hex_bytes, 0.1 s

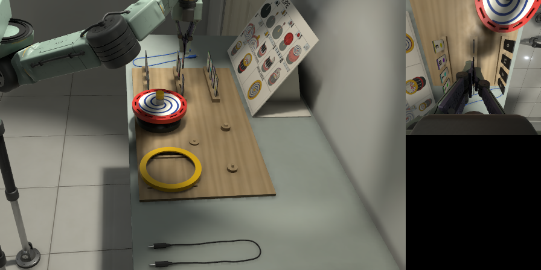R 1 653 1261, 1 100 0, -99 1 -14, 2. Base. Camera 826, 5 61 79, 100 -9 0

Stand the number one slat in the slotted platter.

9328167FB800800800FFF800800800
